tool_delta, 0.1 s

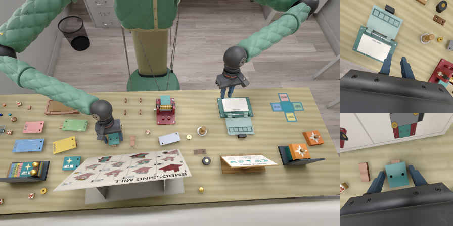R -248 903 270, 6 94 -32, -98 0 -18, 66. L 300 771 457, 9 95 -29, -96 1 -26, 25. Base. Camera 1722, 3 91 42, 100 -4 0

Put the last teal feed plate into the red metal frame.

R500500499500500500474 L500500500 B500500500
